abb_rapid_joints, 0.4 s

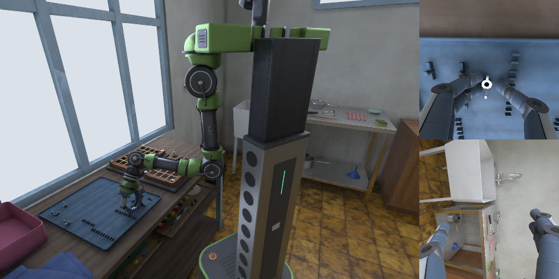R joints 48 2 131 0 -99 0, 432 -609 306, 65 -71 -28, 19 -21 96, 126, tips 0 -75 146, 12 74 147, -12 74 147. L joints 56 -12 111 -36 -81 -116, 217 534 23, -1 0 -100, -49 87 1, 20, tips 0 19 146, 12 -18 146, -12 -18 146. Torso joints 620. Base. Camera -654 619 721, 79 -46 -40, -51 -86 -1
T_ROB_R: MoveAbsJ [47.9,2.5,131.0,0.2,-99.5,0.0], vmax, fine, tool0;
T_ROB_R: g_MoveTo 126.1;
T_ROB_R: Set_thumb [0.0,-74.9,145.6];
T_ROB_R: Set_index [11.5,73.7,146.7];
T_ROB_R: Set_middle [-11.5,73.7,146.7];
T_ROB_L: MoveAbsJ [55.6,-11.7,111.2,-36.1,-81.4,-116.5], vmax, fine, tool0;
T_ROB_L: g_MoveTo 19.7;
T_ROB_L: Set_thumb [0.0,19.0,145.7];
T_ROB_L: Set_index [11.5,-17.9,146.5];
T_ROB_L: Set_middle [-11.5,-17.6,146.4];
Set_torso [619.5];
Set_base [0.0,0.0,0.0];

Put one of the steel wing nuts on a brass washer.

T_ROB_R: Set_index [11.5,73.6,146.8];
T_ROB_R: Set_middle [-11.5,73.6,146.8];
T_ROB_L: MoveAbsJ [55.6,-11.7,111.2,-36.1,-81.3,-116.4], vmax, fine, tool0;
T_ROB_L: g_MoveTo 9.3;
T_ROB_L: Set_thumb [0.0,12.5,145.7];
T_ROB_L: Set_index [11.5,-12.9,146.5];
T_ROB_L: Set_middle [-11.5,-13.6,146.4];
